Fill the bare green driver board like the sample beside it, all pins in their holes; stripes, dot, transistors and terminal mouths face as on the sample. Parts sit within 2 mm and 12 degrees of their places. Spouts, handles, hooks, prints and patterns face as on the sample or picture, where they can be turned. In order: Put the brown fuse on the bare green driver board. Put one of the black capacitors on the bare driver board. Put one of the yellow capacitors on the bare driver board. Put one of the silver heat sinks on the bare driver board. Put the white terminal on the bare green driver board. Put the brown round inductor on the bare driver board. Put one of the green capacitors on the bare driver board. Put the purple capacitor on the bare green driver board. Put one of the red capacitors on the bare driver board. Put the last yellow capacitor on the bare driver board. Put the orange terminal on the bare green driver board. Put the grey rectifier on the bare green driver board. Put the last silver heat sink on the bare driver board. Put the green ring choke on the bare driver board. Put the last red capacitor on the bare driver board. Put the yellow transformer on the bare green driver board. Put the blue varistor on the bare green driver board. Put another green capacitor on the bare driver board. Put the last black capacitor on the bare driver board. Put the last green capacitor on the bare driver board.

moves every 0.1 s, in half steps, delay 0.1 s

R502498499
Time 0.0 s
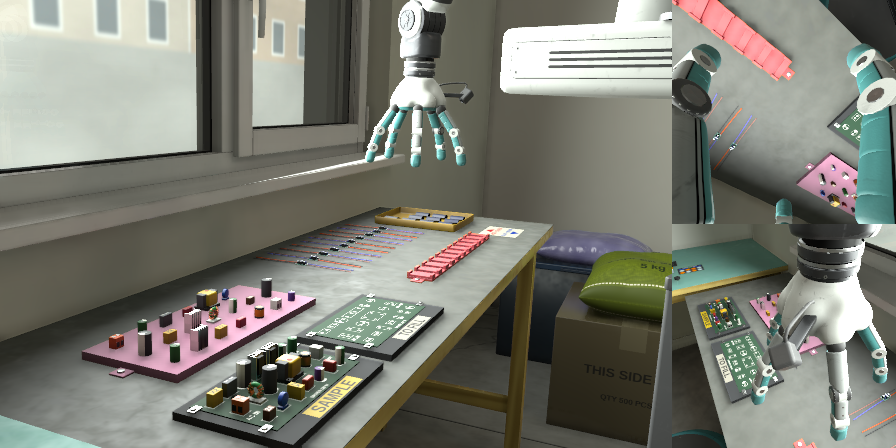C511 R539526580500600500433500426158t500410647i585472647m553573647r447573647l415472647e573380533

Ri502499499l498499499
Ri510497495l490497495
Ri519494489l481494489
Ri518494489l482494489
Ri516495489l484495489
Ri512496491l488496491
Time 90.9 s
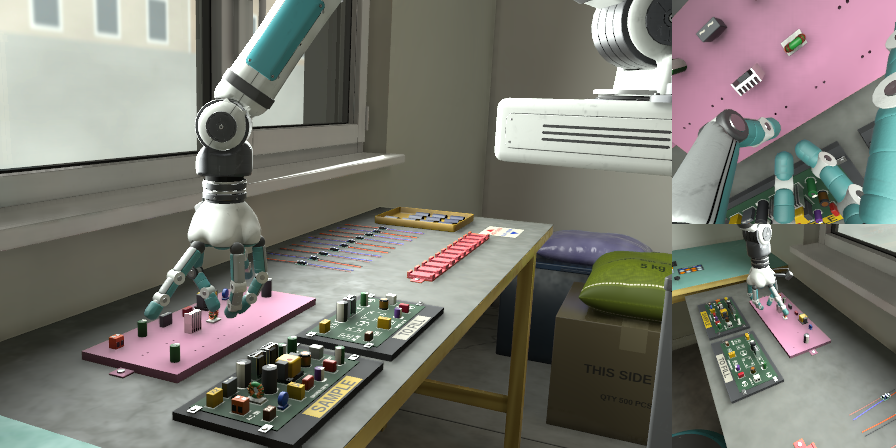C511 R456572480501600500590499457022t500481647i613464629m511515646r489515647l387463629e525434484

R393498468
R403500471
R412504474
R426510478
R444514482
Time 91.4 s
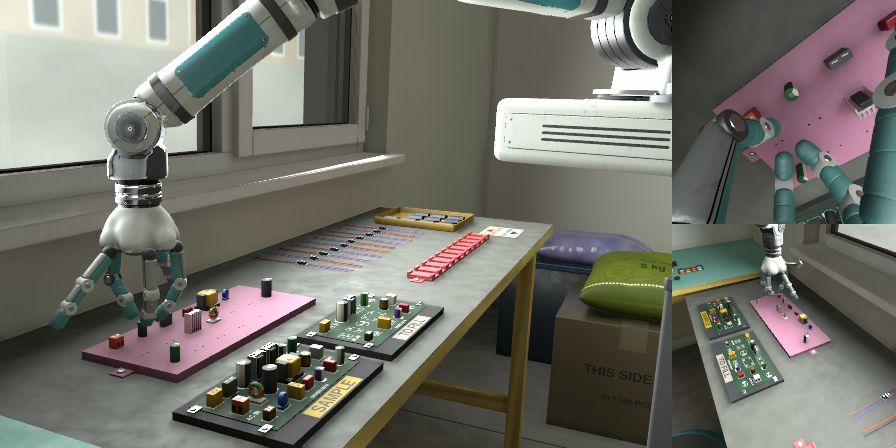C511 R431574472501600500590499457022t500481647i613464629m511515646r489515647l387463629e518458481

R467514490
R488510497
R500504500
hold
hold
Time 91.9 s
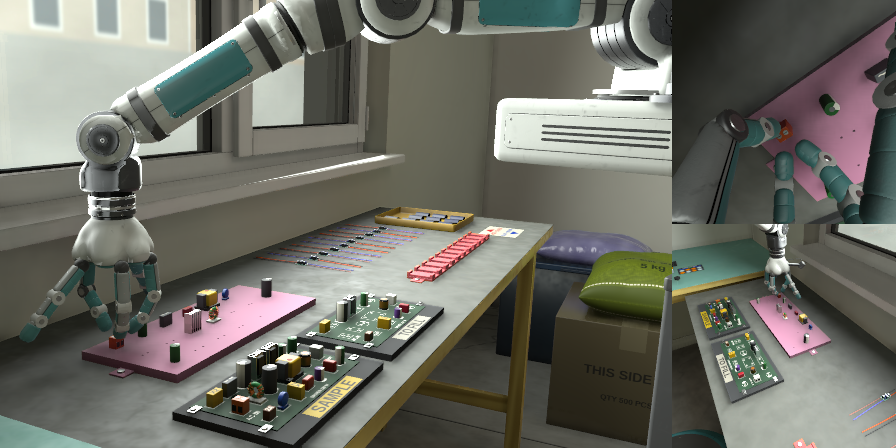C511 R426577471500600500590500457022t500481647i613464630m511515646r489515647l387463629e517467480

R502506499
R503516500
R503518500
R503514500
hold
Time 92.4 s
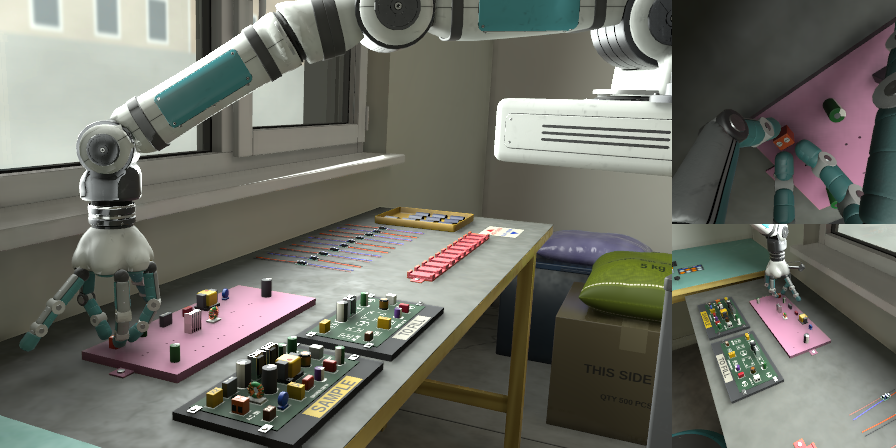C511 R426581471500600500590500457022t500481647i613464630m511515646r489515647l387463629e517471480

R504502499
hold
hold
Rt500502500m499499500r501498500
Rt500505500m497496500r503495500
hold
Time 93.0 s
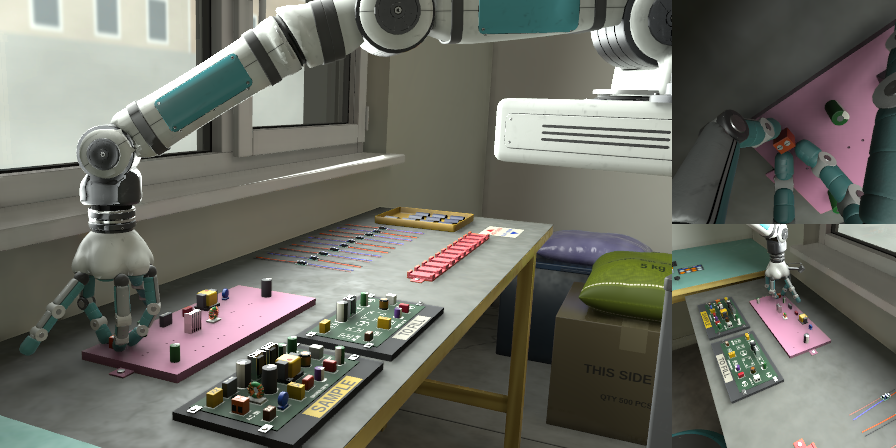C511 R426581471500600500590500457018t500483647i613464630m510514647r490514647l387463629e517472480

Rt500505500m497496500r504495499
Rm497496500r504495499
Rt500501499m499499499r501499499
Rt500506497m497496497r503495497l501500501
Rt500511493i496501503m495493494r506492494l506502505
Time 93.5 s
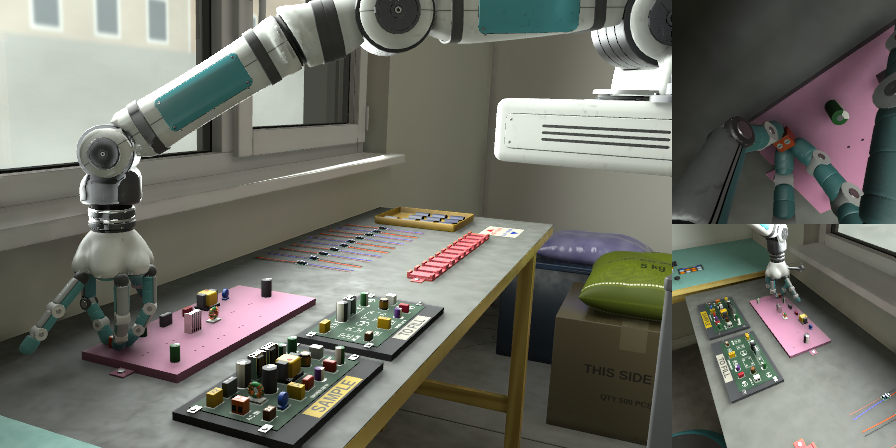C511 R426581471500600500590500457012t500485647i613464630m508511647r492511647l387463629e517472480

R503494500t500514492i493502506m493491494r507489493
R503486500m494491494l506502505
R504474502i494502505l506502505
R506460501i494502505l506502505
R506452501500502500500i494502505l506502504
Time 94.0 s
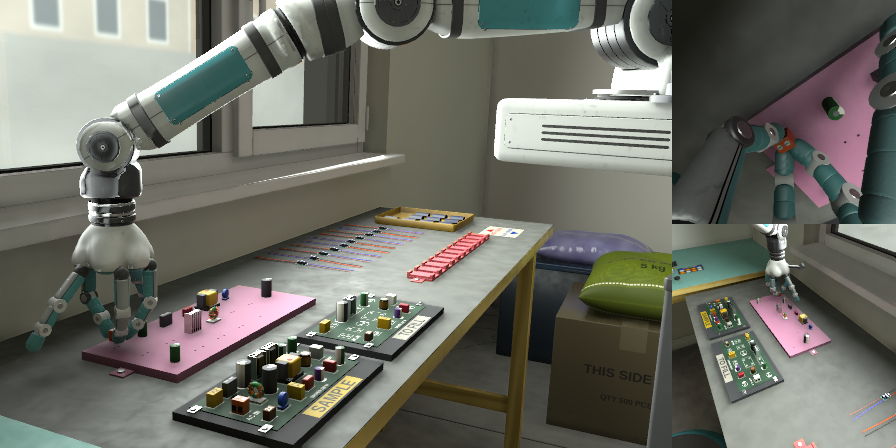C511 R426577471500600500590500457010t500487646i604466637m507511646r493511647l396466637e517467480

R517456502500508500500i494502504r506489493l506502504
R535468506500518500500i497501502l506502504
R560480512500532500500l507502504
R581492517500544500500i498501501
R599496521500554500500
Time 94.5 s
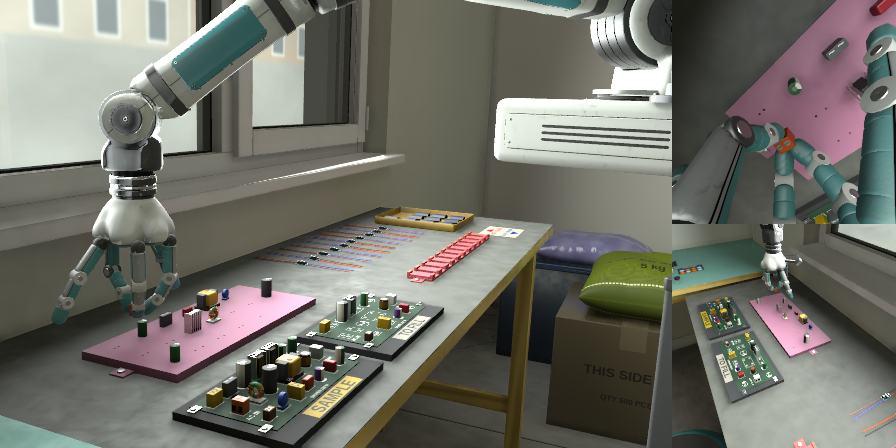C511 R437570473500600500579500438010t500487646i598468641m507511646r493510647l406469643e520447481

R614498524500564500500i497501502m495491495l504501502
R625498526500570500500i497501502
R631498526499572498500
R631498526500572497500i499500500l502501501
R632500528500574497500
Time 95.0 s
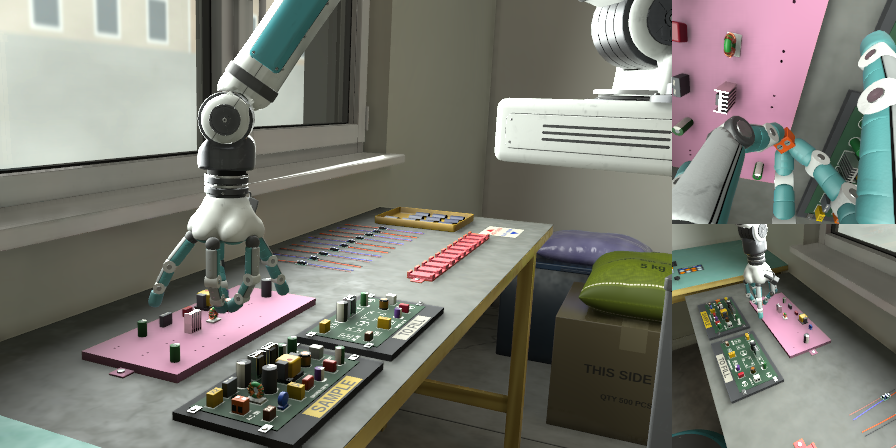C511 R469570480499600500527500404010t500487646i594469643m507511646r493510647l410470645e530425484

R632500525499574498500i499500500
R631498526499572498500i497501501
R619502525500566497500
R597512519502554499500i496501502r505488493
R568524514502538499500
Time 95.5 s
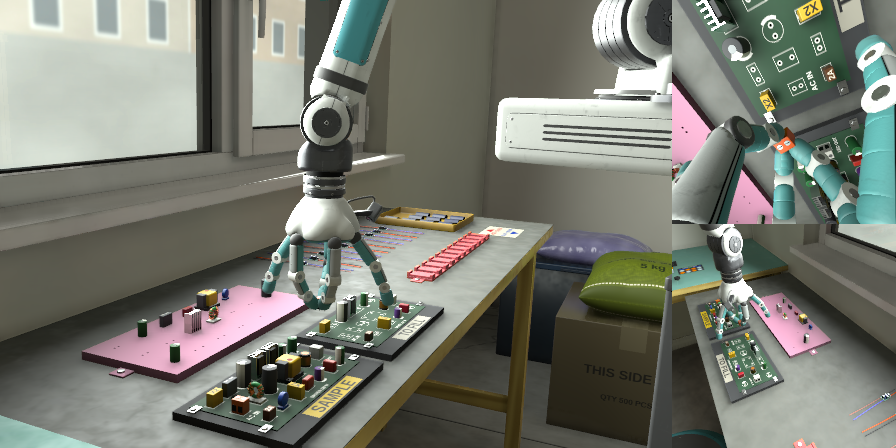C511 R500571486499600500466500406010t500487646i591470644m507511646r493510647l410471645e538414488

R536534508499520498500
R515536504499508498500
R506530501
R503520500
hold
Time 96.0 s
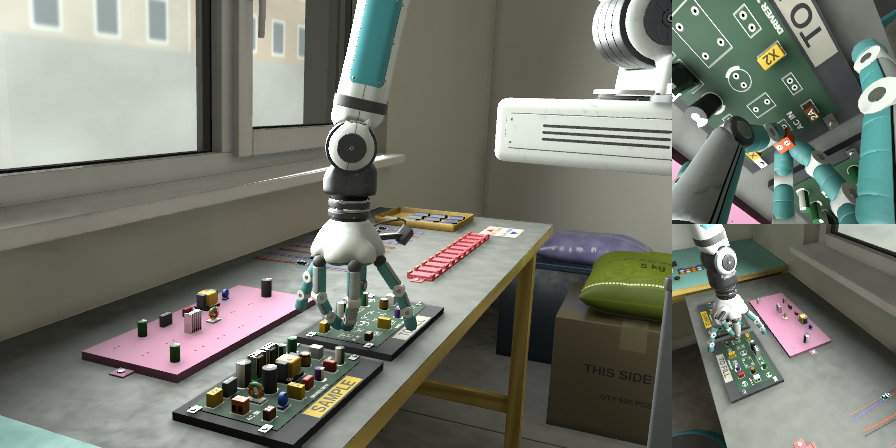C511 R505579488500600500457500410010t500487646i589471645m507511646r492510647l410471645e534419488

hold
hold
hold
R500498503
R501500504
hold
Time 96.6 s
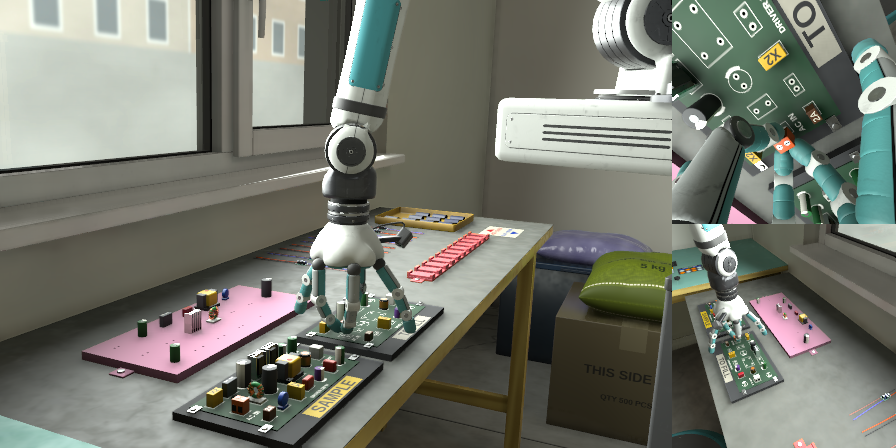C511 R505580488500600500457500410010t500487646i589471645m507511646r492510647l410471645e533419489

R503502500
R502506499
R502508499
R503506500
hold
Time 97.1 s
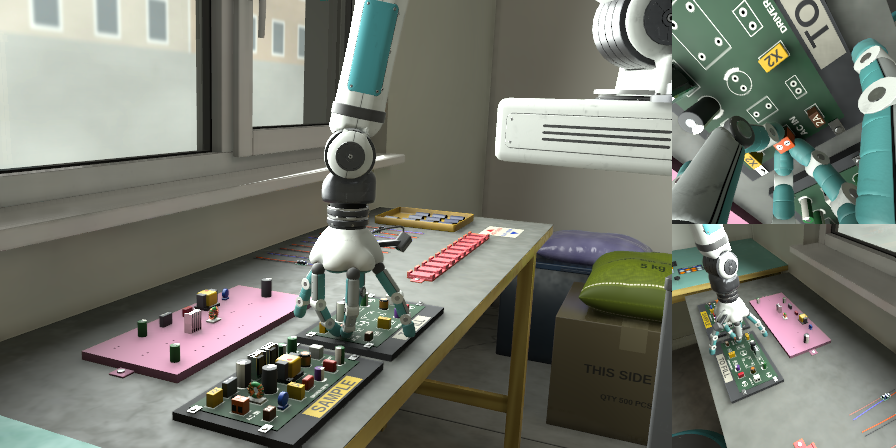C511 R505582488500600500457500410010t500487646i589471645m507511646r492510647l410471645e532421489

hold
Rt500510495m497493496r504491495
Rt500503499m499498499r501497499
Rt500499500m500501500r500501500
hold
Rm501501500r499501500
Rt500499500
Rt500497500m502502500r498502500
Rt500496499m503503499r497503499
Ri502500499m502502500l498500499
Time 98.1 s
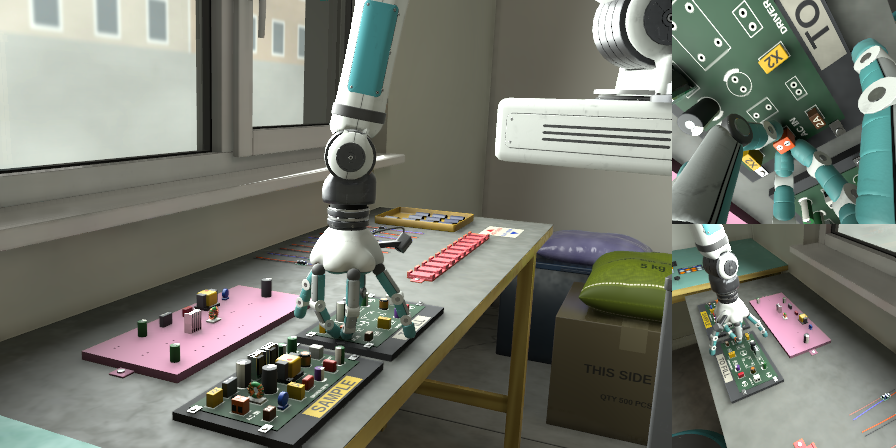C511 R505582488500600500457500410016t500483647i589471645m509513646r491513647l410471645e532421489

Rt500499500i512496493l488496493
R501496502i517494489m501501501l485495491
R501488502i517494488l485495490
R502478499i512496491l488496491
R499466498500498500500i508498494l491497493
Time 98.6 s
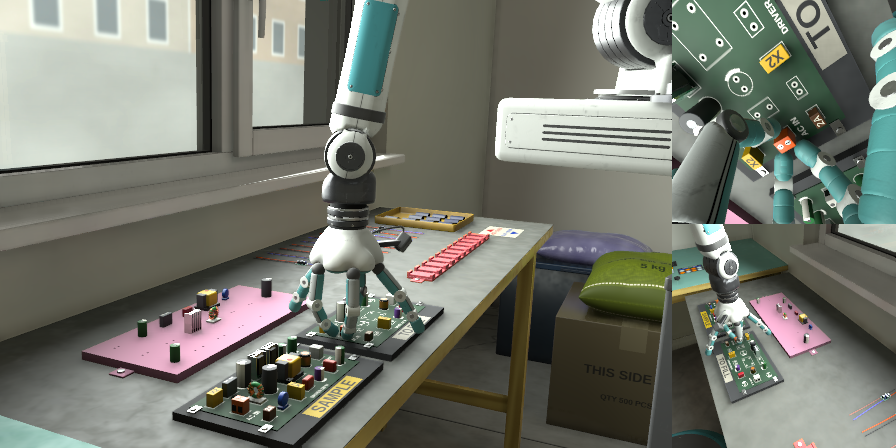C511 R505580488500600500457500410021t500481646i606465635m511515647r489515646l395466636e534419489

R490460500500492500500i505499496
R464462505501474502500
R435472507500454500500l498499498
R403484511500434500500
R381494512500420500500i502499498
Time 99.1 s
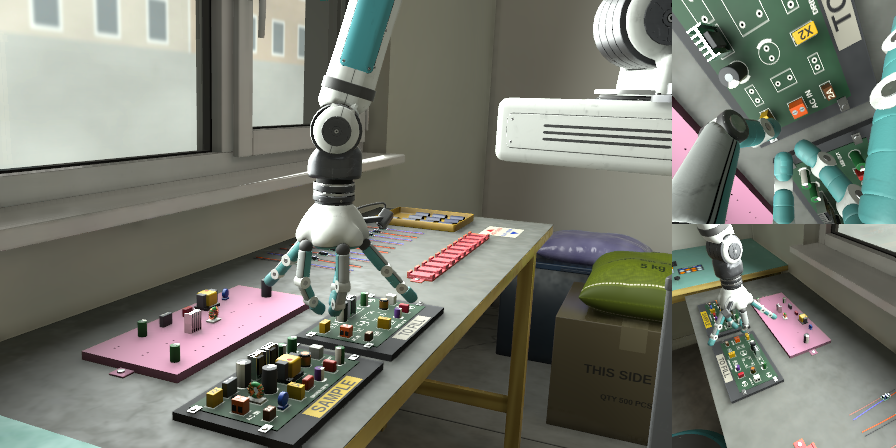C511 R494572489500600500481500402021t500481646i611464631m511515647r489515646l388464630e535417489

R372498514500414500500
R371498512500412500500
R371498512500410503500
R371498512500412503500
R378502512500416503500
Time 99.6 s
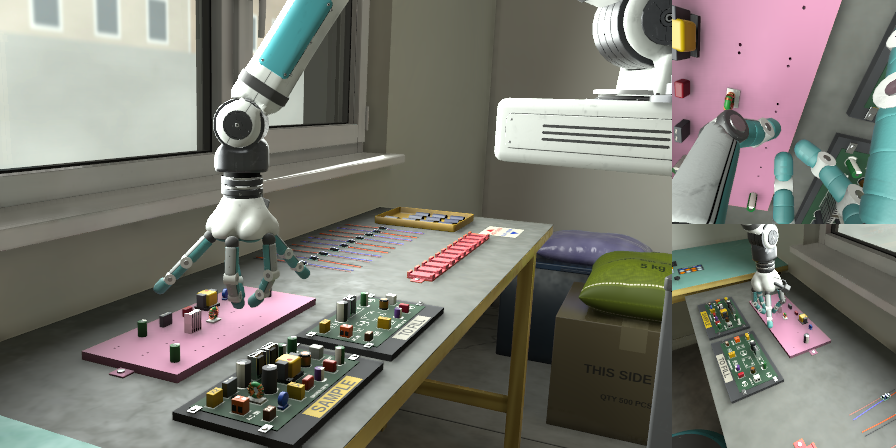C511 R460572492501600500557500418021t500481646i613463629m511515647r489515646l387463629e525434491

R392506510501424502500
R423510508500446503500
R454514505500468503500
R480512503500484503500
R496510501
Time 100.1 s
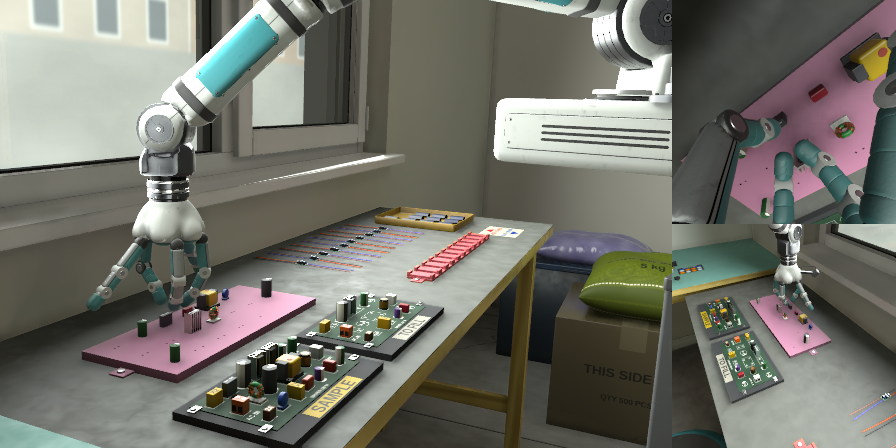C511 R438575494501600500590499456021t500481646i613463629m511515647r489515646l387463629e519451492

hold
hold
hold
R502506499
R502516499
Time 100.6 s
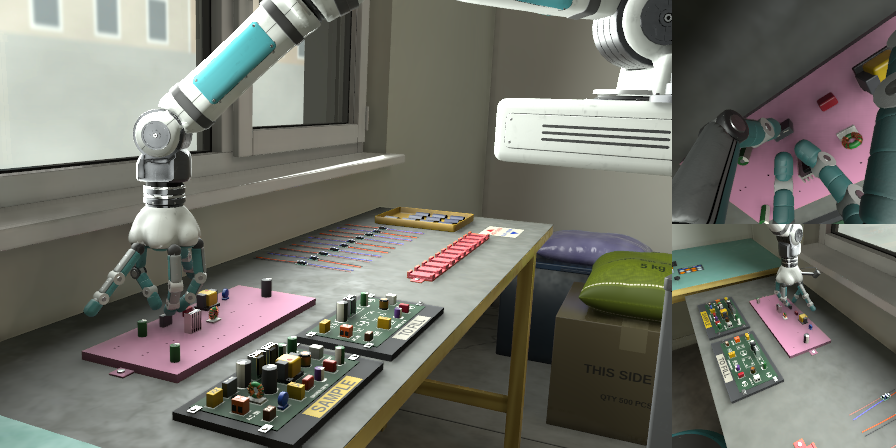C511 R438577494500600500590500457021t500481646i613463629m511515647r489515646l387463629e519452492

R503520500
R503516500
hold
R503500500
hold
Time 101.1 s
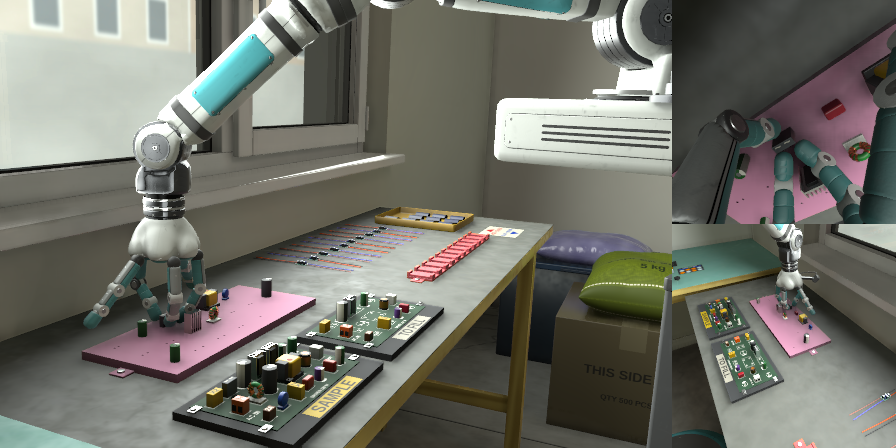C511 R438581494500600500590500457021t500481646i613463629m511515647r489515646l387463629e518455492

hold
Rt500503500m498497500r502498500
Rt500505500m497496500r503497500
Rm497496500
Rt500505500m497495500r503496500
Rt500505500m497495500r503496500
Rt500505500m497495500
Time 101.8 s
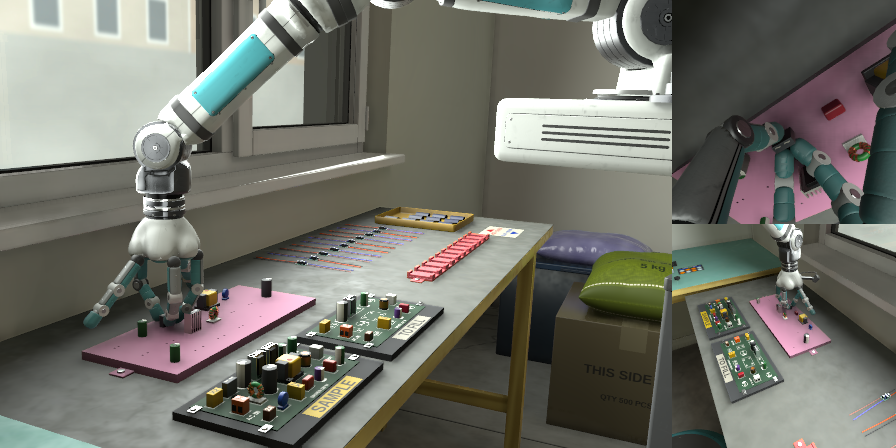C511 R438581494500600500590500457010t500487647i613463629m507510647r492511647l387463629e518455492

Rt500499500m499499499r503496500
Rt500503498i499500501m497496497r502497498l501500501
Rt500509494i497501503m495493494r504494495l503501503
Rt500514492i494502506m492490493r506492493l506502506
R503492500t500514492i493503507r507492494l507503507
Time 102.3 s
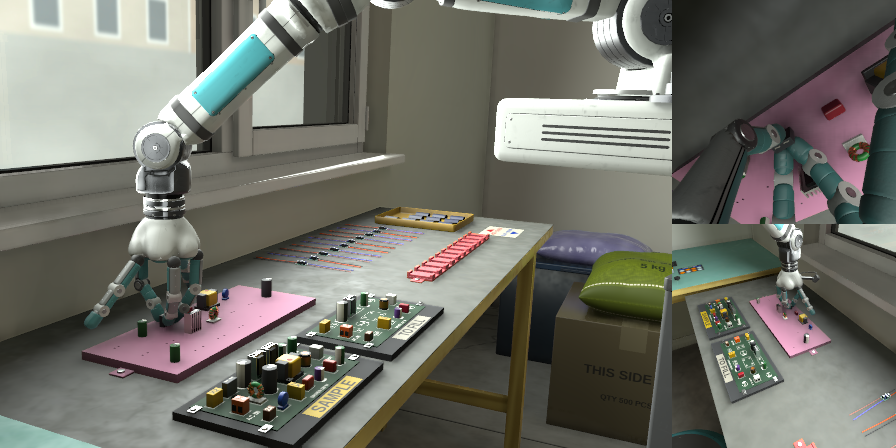C511 R438581494500600500590500457006t500489646i611464631m506508646r493509646l390464631e518455492

R503480500i493503506l507503506
R503466500t500512493i493502506m493490493l507502506
R503456500m493489493
R510454500i497501502l503501502
R526462501
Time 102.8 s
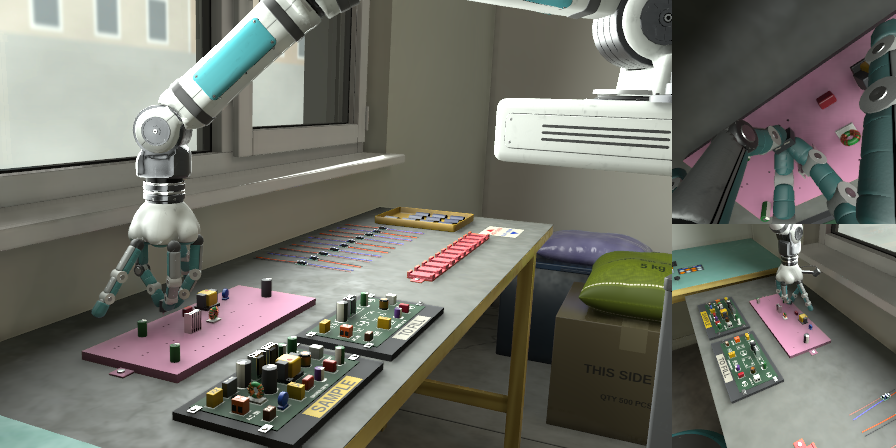C511 R438573494500600500590500457005t500490646i601467639m506508647r493509646l399467639e520448492

R551474504i498501501l502501501
R582488505i497501502l503501502
R606494507
R622498508i496501502l504501502
R626498510
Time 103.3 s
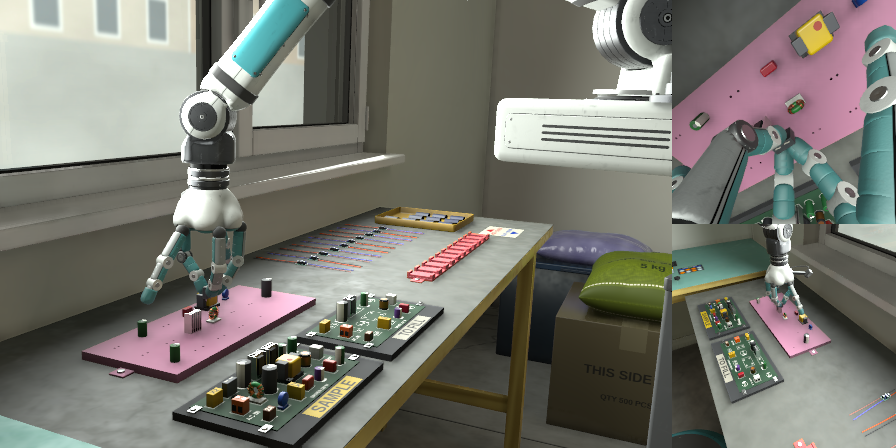C511 R460570496499600500590501457005t500490646i597469642m506508647r493509646l403469642e527429493

R627498509
R626498507i497501501m494489493l503501501
R626498507i496501502l504501502
R613504507
R593512507i496501502l504501502
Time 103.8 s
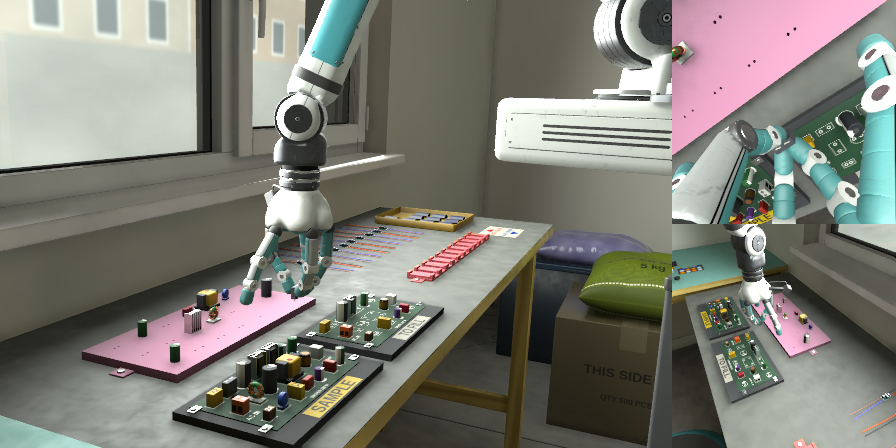C511 R492570498499600500590501457005t500490646i592470644m506508647r493509646l409470644e537415495

R564524504
R534534502
R514536499
R504528499
R503518500
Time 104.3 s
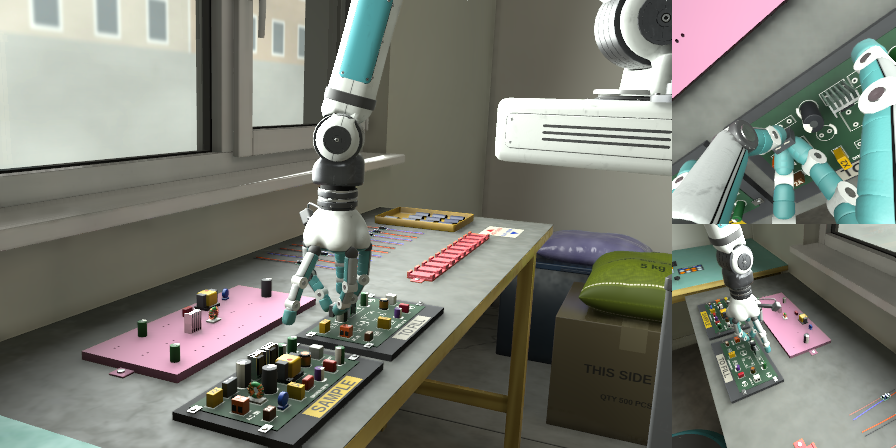C511 R501578499500600500590500457005t500490646i589471645m506508647r493509646l411471645e534419496

hold
hold
hold
R501498502500502500500
R502500503500506500500
R502500503500506500500
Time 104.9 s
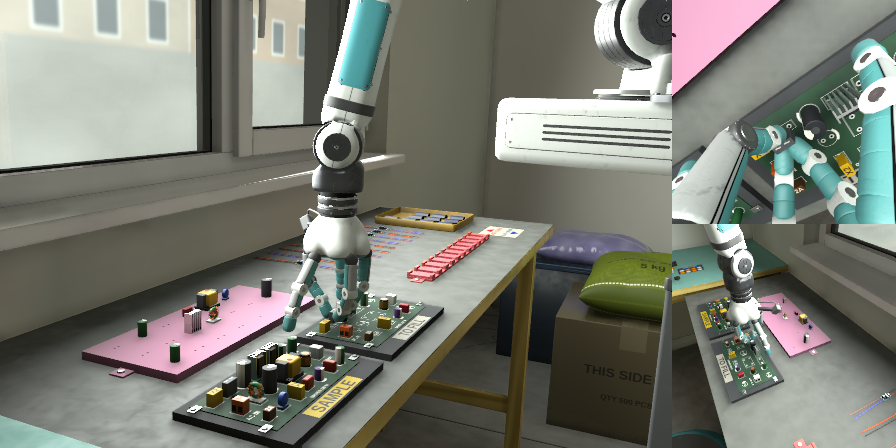C511 R501579499500600500590500456005t500490646i589471645m506508647r493509646l411471645e533420496

R502500503500504500500
R501502502
R503506500
R502508499
hold
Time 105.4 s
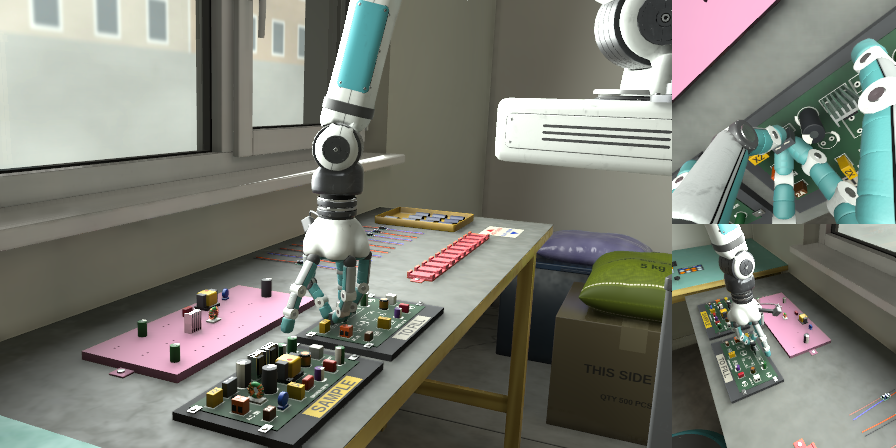C511 R501581499500600500589500454005t500490646i589471645m506508647r493509646l411471645e532421496

hold
R503500500
Rt500505497m497495497r503496498
Rt500499500m500500501r500501500
Rm500501500
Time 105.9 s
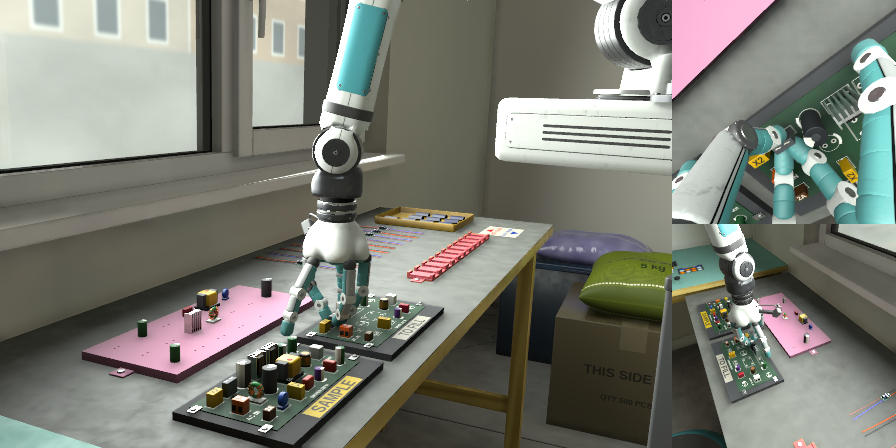C511 R501581499500600500589500454006t500489646i589471645m506508647r493509646l411471645e532421496

Rm501501500r500501500
Rt500500499r499501499
Rt500499500m501501500r499501500
R503498500t500494500i503499499m504505500r497504500l497499499
Rt500493500i513496493m505506499l487496493
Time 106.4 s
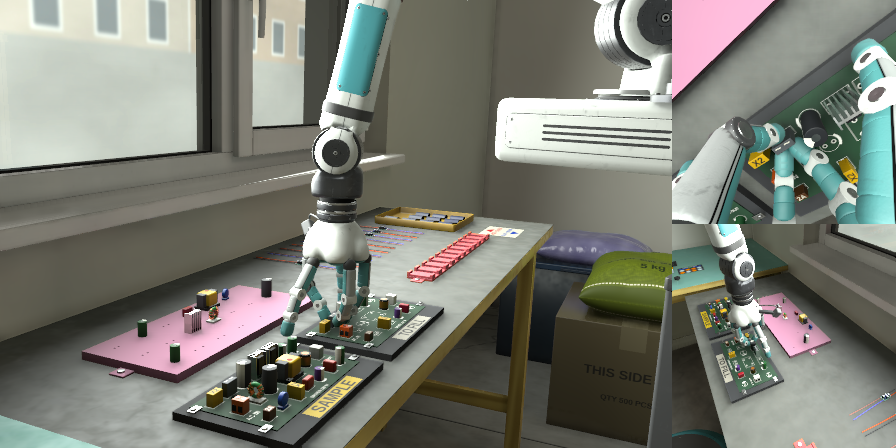C511 R501581499500600500589500454012t500486646i590471645m508511647r492512646l410471645e532421496

Rt500495500i518495489m503505499l482495489
Ri515495489m501502500l485495489
R503492500i511496491l489496491
R503484500i507498494l493498494
R500474500i505499496l495499496
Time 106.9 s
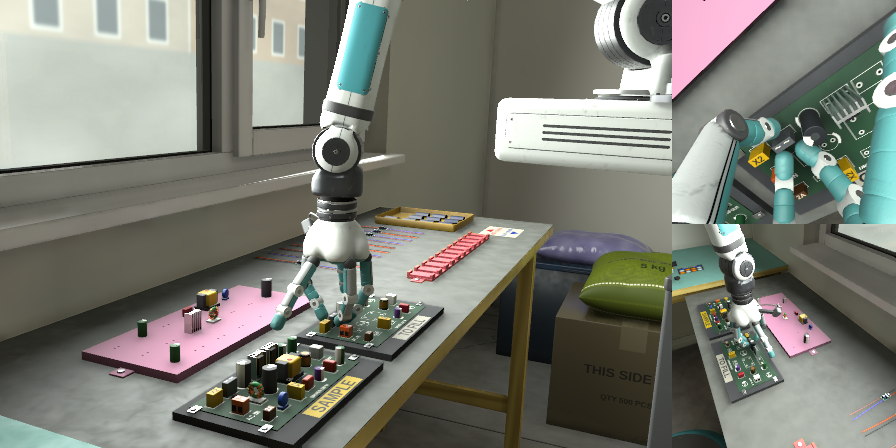C511 R501580499500600500589500454021t500481646i610464632m511515647r490515646l390464632e533420496

R496464498t500501500i503499497l497499497
R476462495
R453470491
R424482485500498500500
R399492479
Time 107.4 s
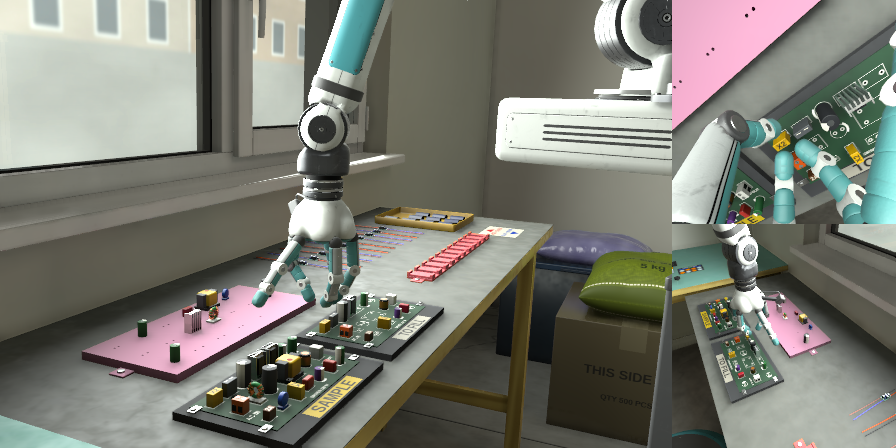C511 R491572497500600500589500454020t500482646i613463629m511515647r490515646l388463629e535418494

R386496476500498500500
R383498476
R385498477500496503500
R387500478
R407500480
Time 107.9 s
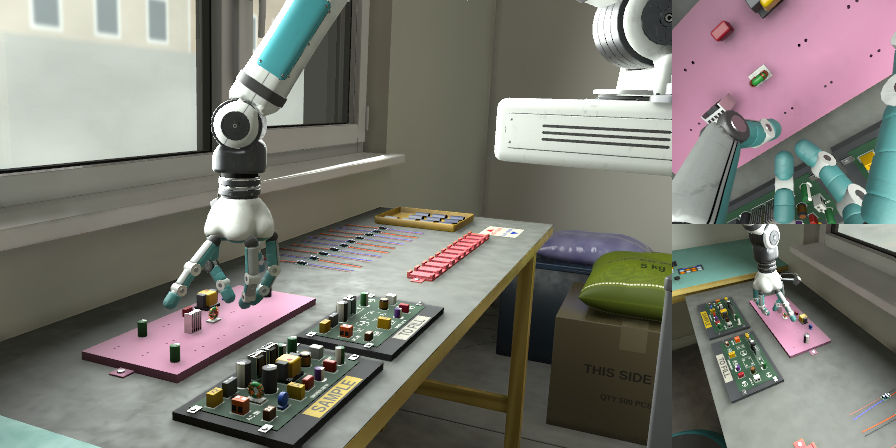C511 R459572491500600500590500457020t500482646i613463629m511515647r490515646l387463629e526432490

R431502485
R460502493
R485502496500498500500
hold
hold
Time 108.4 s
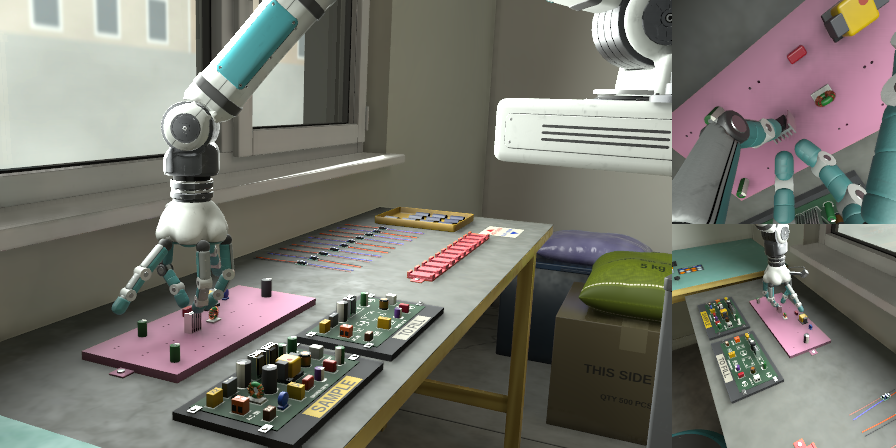C511 R449574489501600500590499457020t500482646i613463629m511515647r490515646l387463629e522440489

R501498502
R501506502
R503512500
R503514500
R503512500
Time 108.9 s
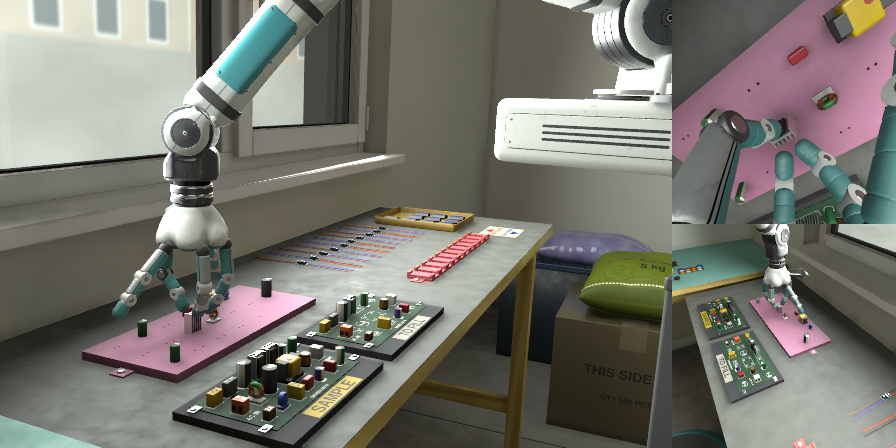C511 R449576489500600500590500457020t500482646i613463629m511515647r490515646l387463629e522441489

R503508500
hold
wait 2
Rt500503500m498497500r502497500
Rt500504500m497496500r502496500
Rt500505500m497496500r503496500
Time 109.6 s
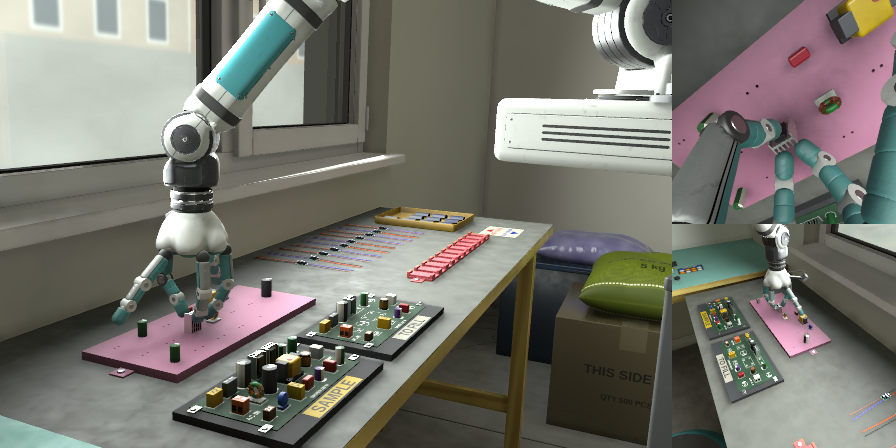C511 R449577489500600500590500457017t500484646i613463629m510514647r490514647l387463629e521442489

Rt500505500m497495500r503496500
Rt500501499m499498499r501499499
Rt500505496i498501502m496495496r503496496l502501502
Rt500510493i495502505m494492493r505492494l505502505
Rt500513492i494502505m493491493r506491494l506502505
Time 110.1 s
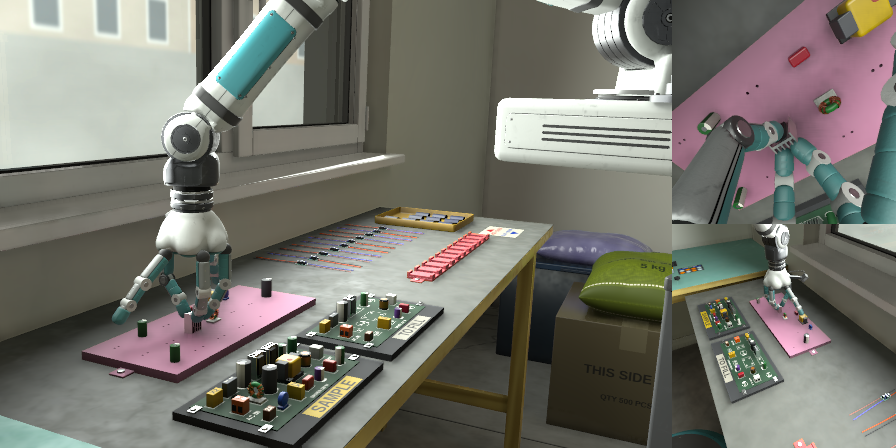C511 R449577489500600500590500457011t500486646i612464630m508511647r492511646l388464630e521442489

R503492500i494502505l506502505
R503480500i494502505m495491495l506502505
R503466500i494502505l506502505
R503456500i494502504l506502504
R506454501500508500500i494502504l506502504
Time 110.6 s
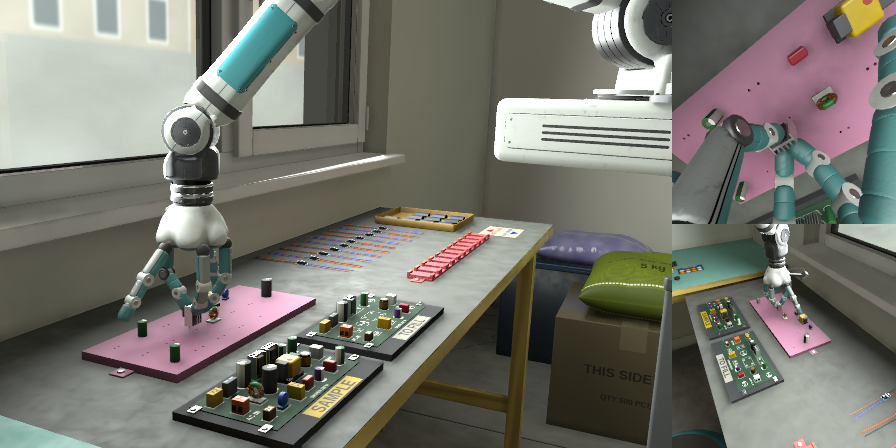C511 R449573489500600500590500457010t500487646i603467638m508511646r493511646l397467638e523438489

R515460506500518500500i494502504r505491495l506502504
R528474514500538500500i493502504l507502504
R547488522500564500500
R559496528500584500500
R566496530500594500500i496501502m495491494r504491495l504501502
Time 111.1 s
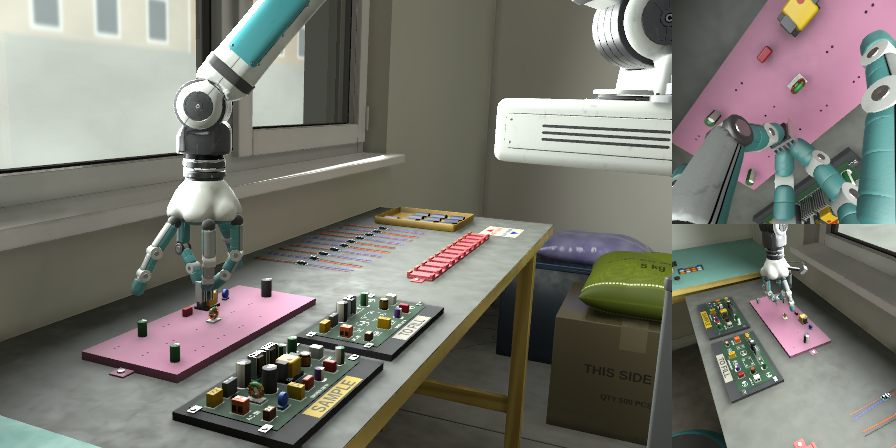C511 R456566492500600500569500428010t500486646i594470643m508511646r493511646l406469643e528428492

R568498534500598500500
R569498535500600500500
R570498532500600500500
R570498532500600500500i498501501l502501501
R570498532500600497500
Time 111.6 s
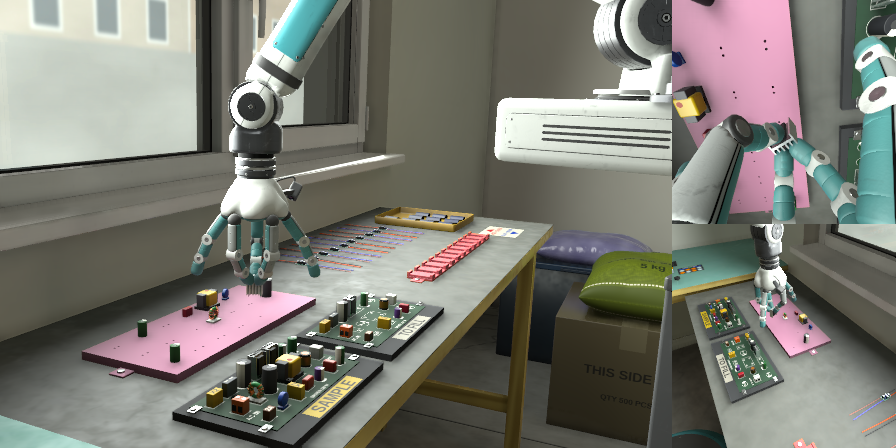C511 R474566501499600500486500401010t500486646i590470645m507510646r493510646l409470645e534419497

R568498534499600498500
R568498534500600500500
R569498535502600499500
R568496534502600499500
R568498534500600500500
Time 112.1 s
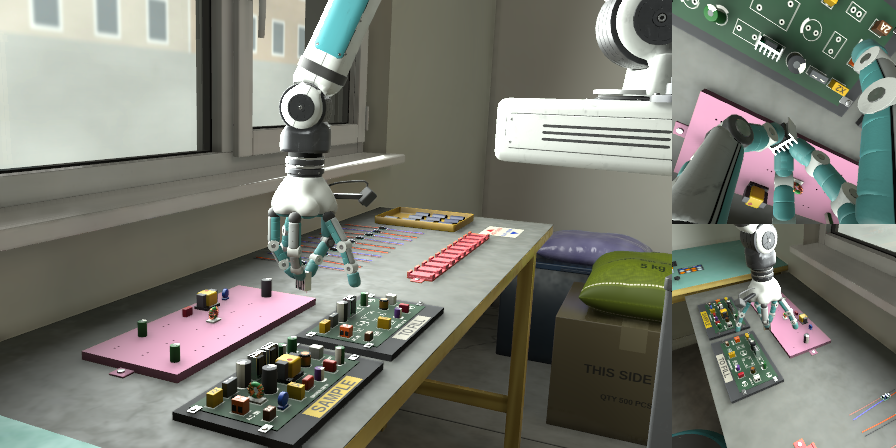C511 R491566510500600500413500451010t500486646i589471645m507510646r493510646l411471645e540413502

R567498532500600500500
R567498532500596500500
R558504526500582500500
R543514520500560500500
R526524511502536499500
